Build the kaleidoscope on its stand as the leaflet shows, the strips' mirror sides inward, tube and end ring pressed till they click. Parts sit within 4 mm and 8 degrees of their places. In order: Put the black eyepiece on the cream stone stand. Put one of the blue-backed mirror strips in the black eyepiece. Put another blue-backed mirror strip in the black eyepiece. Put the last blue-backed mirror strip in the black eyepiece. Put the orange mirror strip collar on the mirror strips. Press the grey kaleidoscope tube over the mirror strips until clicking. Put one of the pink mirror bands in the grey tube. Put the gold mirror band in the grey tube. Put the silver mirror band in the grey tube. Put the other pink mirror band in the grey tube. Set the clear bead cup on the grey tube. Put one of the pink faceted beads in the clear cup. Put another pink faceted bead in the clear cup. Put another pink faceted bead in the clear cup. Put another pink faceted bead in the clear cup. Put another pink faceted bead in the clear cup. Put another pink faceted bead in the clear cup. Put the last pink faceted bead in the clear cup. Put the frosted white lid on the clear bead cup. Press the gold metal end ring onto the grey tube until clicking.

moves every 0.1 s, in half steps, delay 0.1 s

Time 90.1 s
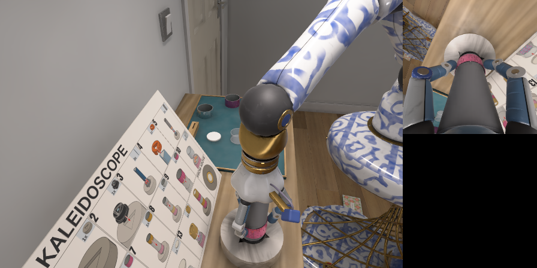C538 R521613329500600500401500512059t500463646i533519646m467518646e581519374

hold
Rt500494500
hold
R500496500
R502476501
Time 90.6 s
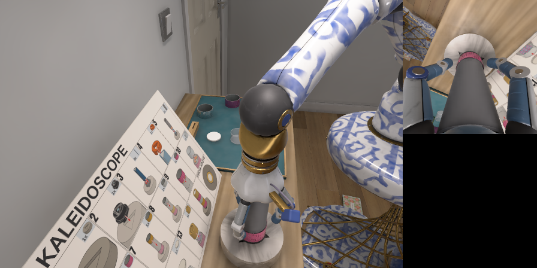C538 R521613329500600500401500512073t500455646i539522646m462522646e581519374

R502452501
R500424500
R500404500
R501392503
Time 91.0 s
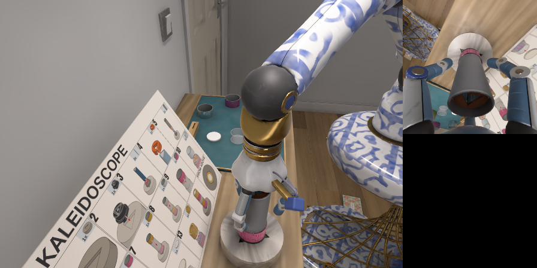C538 R521604329500600500401500512073t500455647i539522646m462522646e584516375

R504396514
R509426548
R515460584
R520492607
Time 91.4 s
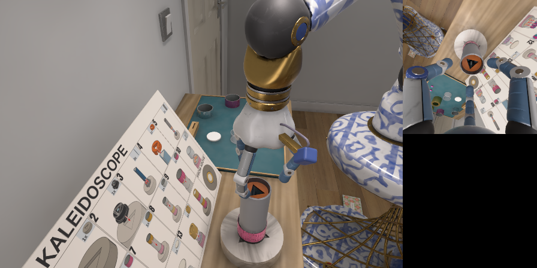C538 R522584333499600500401499512073t500455647i539522646m462522646e589511378

R521512609
R521524609
R521528609
R522530607
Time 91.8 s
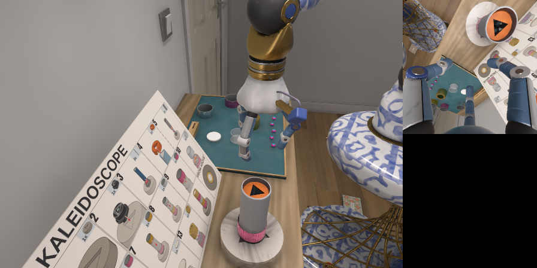C538 R526585355499600500401499512073t500455647i539522646m462522646e598503389

R521530605
R520530607
R520530607
R520530607
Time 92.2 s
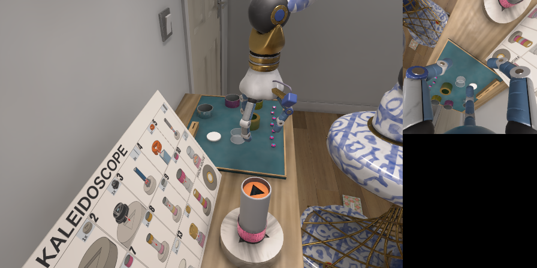C538 R530592377500600500401500512073t500455647i539522646m462522646e604499396

R520530607
R522532607
R522532607
R520530607
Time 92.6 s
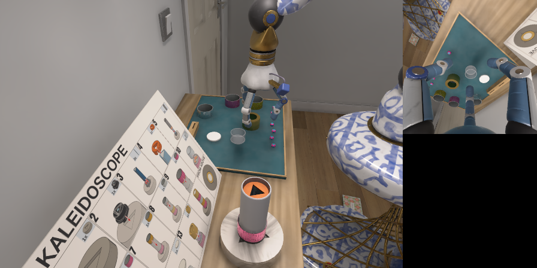C538 R535599400500600499401500512073t500455647i539522646m462522646e607498402

R520530607
R522530607
R520530607
R520532607
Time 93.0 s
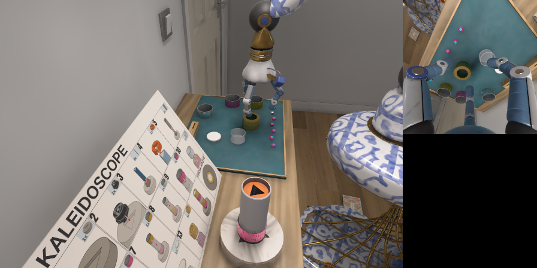C538 R539605422500600499401500512073t500455647i539522646m462522646e607498409

R520532607
R522530607
R522530607
R521530603
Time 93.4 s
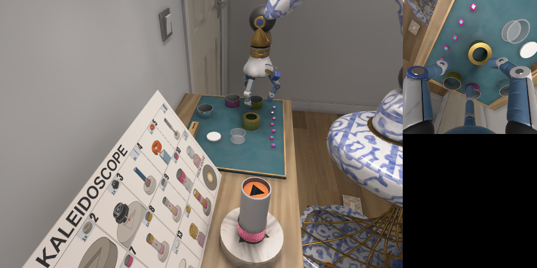C538 R544612445500600499401500512073t500455647i539522646m462522646e604501417

R520528596
R515522577
R512516557
R507508530
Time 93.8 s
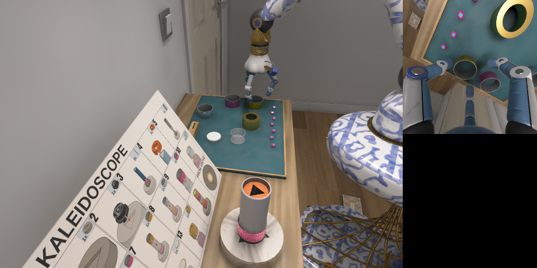C538 R548618464500600499401501512073t500455647i539522646m462522646e601506427

hold
hold
R500500500502502501500
hold
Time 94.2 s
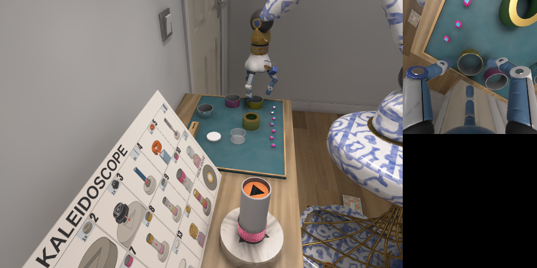C538 R549619468500600499401500512073t500455647i539522646m462522646e600507429

hold
R500498500
hold
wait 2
R499512496
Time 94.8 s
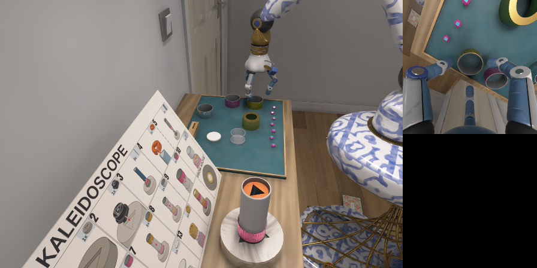C538 R548619468500600500401500513073t500455647i539522646m462522646e601507429

R500524494
R500528494
R501524498
R500522500
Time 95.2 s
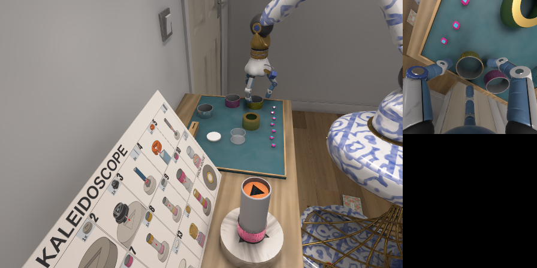C538 R548623467500600500401500513073t500455647i539522646m462522646e599508429

R500520500
hold
hold
R500500500
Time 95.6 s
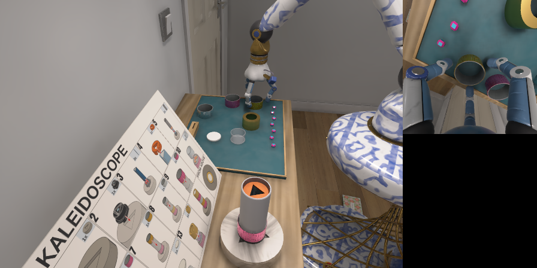C538 R548626467500600500401500513073t500455647i539522646m462522646e597509431

hold
Rt500503500i498499500m502499500
Rt500505500i496498500m504498500
Rt500505500
Rt500505500i496498500m504498500
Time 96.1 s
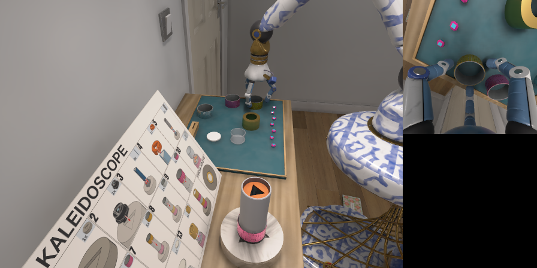C538 R548627467500600500401500513068t500459647i537521646m464521647e597509431

Rt500505500i496498500m504498500
Rt500505500i496498500m504497500
Rt500505500i496498500m504497500
Rt500505500i496498500m504497500
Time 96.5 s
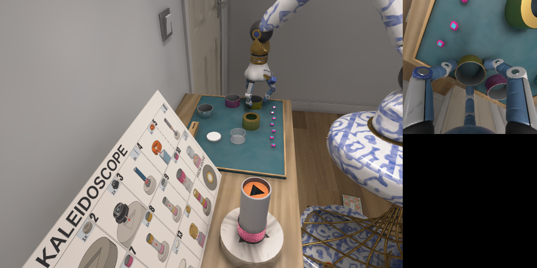C538 R548627467500600500401500513058t500464647i533519646m468519647e597509431

Rt500502499i498498499m503499499
Rt500506498i492495498m509495498
Rt500511496i486491495m514492495
Rt500512496i484491495m516491494
Rm515491495
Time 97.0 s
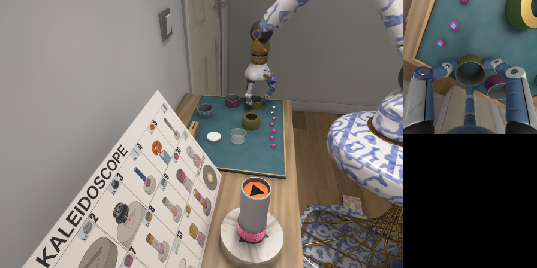C538 R548627467500600500401500513054t500466646i531518646m470518646e597509431

hold
hold
R500484500
R499468496
R496452480
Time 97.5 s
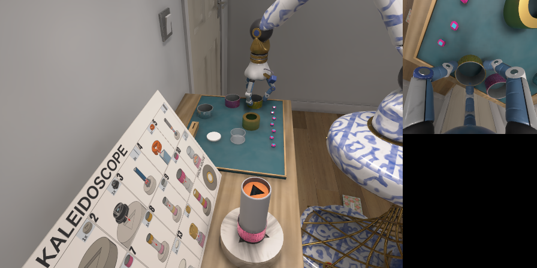C538 R548625467500600500401500513054t500466646i531518646m470517646e598509430

R492442461
R486440436
R482442418
R480448406
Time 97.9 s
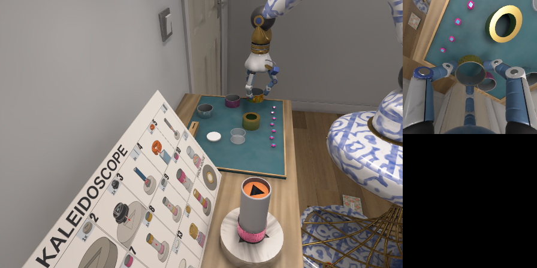C538 R546613457500600500401500513054t500466646i531518646m470517646e603504423

R479456402
R477460401
R478462399
R478464399
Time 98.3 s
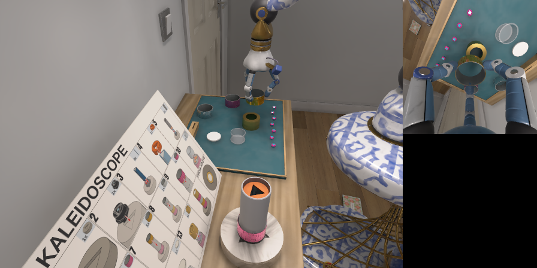C538 R542604437500600501401500513053t500466646i531518646m470517646e607499413

R478464399
R478464399
R478464399
R478464399
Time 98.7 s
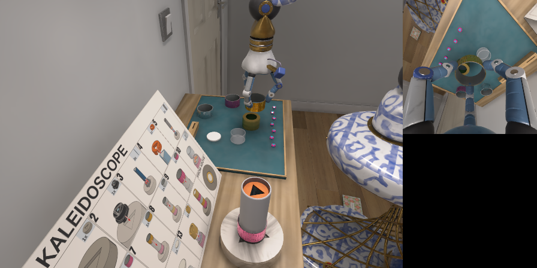C538 R537596415500600501401500513053t500466646i531518646m470517646e610497406

R478464399
R479464397498498499500
R478464399
R478464399
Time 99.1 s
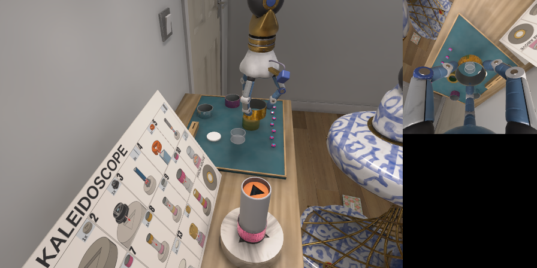C538 R532588394500600501401500512053t500466646i531518646m470517646e609497401

R478466399
R478466399
R478464399
R478464399
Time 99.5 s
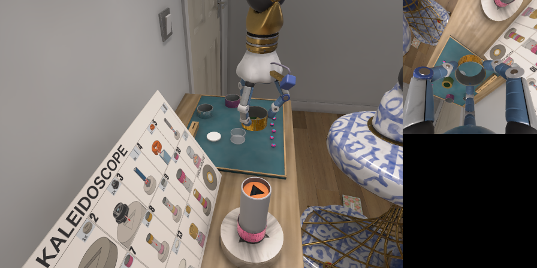C538 R528581373500600501401500512053t500466646i531518646m470517646e604499396

R478466399
R479472397
R479478397
R479496402
